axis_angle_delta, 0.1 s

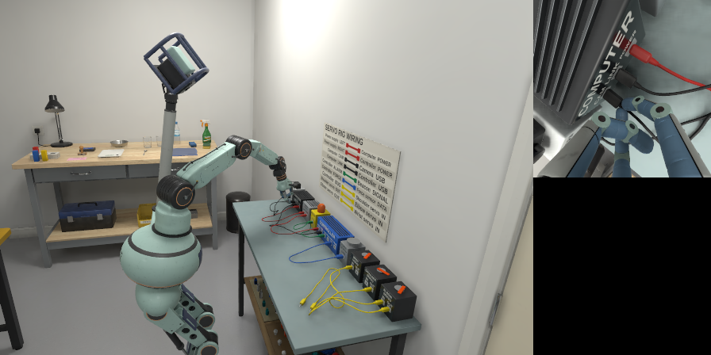R 605 385 46, 35 1 -94, -94 -1 -35, 15, tips 0 28 100, 8 4 145, -8 4 145. Base. Camera -7 -1339 795, 25 92 -32, 97 -25 3

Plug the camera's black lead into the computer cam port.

position: 0.7 0.0 0.0; rotation: 0.17 -0.97 -0.16 0.3; gripper: 1.5; thumb: 0.0 0.0 0.0; index: -1.7 -0.7 -1.1; middle: 1.6 -0.8 -1.1
base: 0.0 0.0 0.0
